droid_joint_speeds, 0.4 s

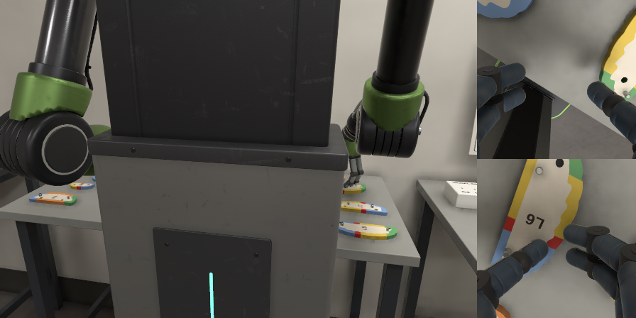R joints 5 12 79 29 -65 128, 585 -215 41, -2 -2 -100, -75 -66 3, 13, tips 0 -16 145, 12 14 146, -12 15 146. L joints -18 -30 120 29 -61 131, 293 102 52, 0 0 -100, 51 -86 0, 53, tips 0 36 145, 12 -34 146, -12 -34 147. Torso joints 717. Base. Camera -471 -88 452, 93 19 -32, 20 -98 0

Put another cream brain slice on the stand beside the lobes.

[0.05, 0.33, -0.42, 0.30, -0.81, -1.32, 0.77, 0.000, -0.026, 0.002, 0.000, 0.027, 0.001, 0.000, 0.027, 0.001, 0.00, 0.00, 0.00, 0.00, 0.00, 0.00, 0.58, 0.000, 0.000, 0.000, 0.000, 0.000, 0.000, 0.000, 0.000, 0.000, 0.000, 0.000, 0.000, 0.000]
